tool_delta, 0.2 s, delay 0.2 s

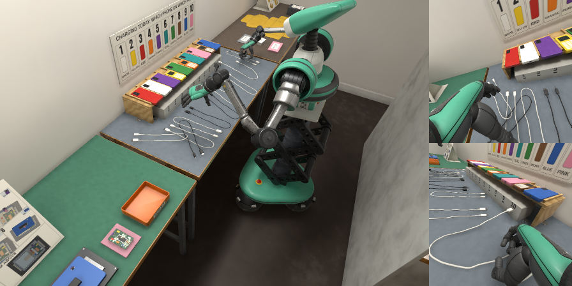R 291 969 1791, 7 90 -43, -98 -1 -18, 12, tips 17 28 106, 17 66 108, 6 44 74, -10 40 66, -22 39 60. L -34 812 1055, 1 98 18, 100 0 -5, 96, tips 15 12 123, 21 -106 124, 4 -106 125, -13 -107 122, -28 -104 102. Base. Camera 1014, 5 72 70, 100 -6 0

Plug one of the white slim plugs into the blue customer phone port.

R489445503526500450499t500500499i500500500m500499499r500500500l500500500 L500500500 B500500500
